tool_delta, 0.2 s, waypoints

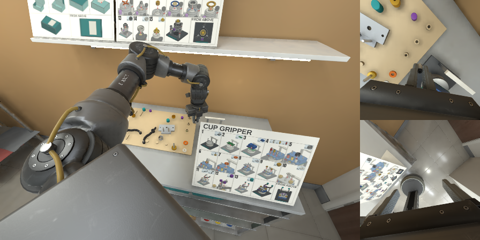R 538 261 66, 0 100 0, 72 0 -69, 110. L 91 542 556, 2 99 10, 96 -5 28, 13. Base. Head 44 44. Camera 637, 0 70 72, 100 0 0

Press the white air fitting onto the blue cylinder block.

R501500500 L461512474499501513488
